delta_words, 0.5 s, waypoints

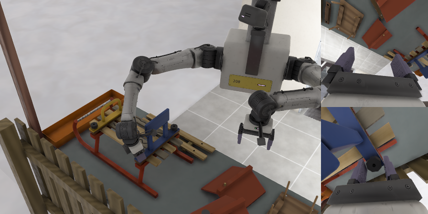R -116 1093 1054, 24 96 12, 46 0 -89, 44. L 330 862 889, 0 100 0, -95 0 32, 94. Base. Camera 1298, -1 62 79, 100 2 0

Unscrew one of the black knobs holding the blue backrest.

R away 4 cw 44 close 21 L right 0 B500500500
